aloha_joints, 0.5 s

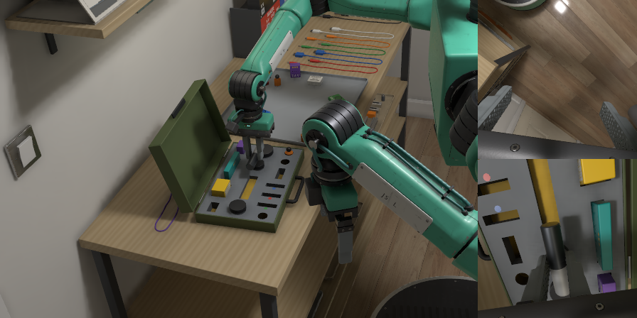R joints 89 26 -105 95 -92 75 -11, 583 -82 83, -1 0 -100, 99 -17 -1, 21. L joints 111 96 -82 125 106 -115 49, 342 491 343, -1 0 -100, -30 95 0, 110. Torso joints 659. Base. Camera 295 1333 1118, 19 -79 -59, -98 -16 -10
[1.943, 1.683, -1.435, 2.184, 1.843, -2.007, 0.859, 1.00, 1.559, 0.462, -1.831, 1.667, -1.600, 1.309, -0.196, 0.19, 0.659, 0.000, 0.000, 0.000]

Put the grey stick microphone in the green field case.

[1.944, 1.681, -1.434, 2.185, 1.846, -2.007, 0.863, 1.00, 1.524, 0.284, -1.811, 1.527, -1.602, 1.314, -0.171, 0.00, 0.659, 0.000, 0.000, 0.000]
